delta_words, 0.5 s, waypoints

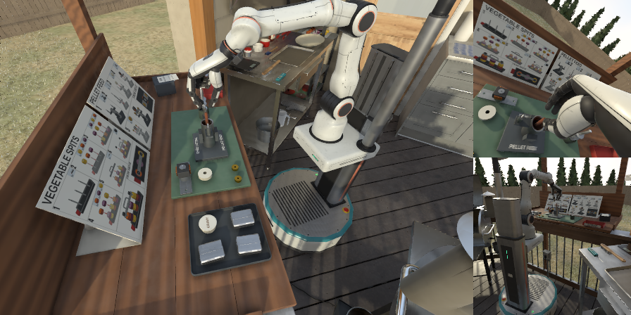R -116 459 741, -5 100 -2, -99 -4 9, 20, tips 21 46 177, 34 87 178, 9 87 178, -14 57 94, -31 55 84. Base. Camera 1649, 0 71 70, 100 0 0

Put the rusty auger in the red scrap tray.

R left 1 down 6 away 9 tipaway 1 ccw 4 tipleft 1t500500500i500499500m500500500r500500500l500500500 B500500500
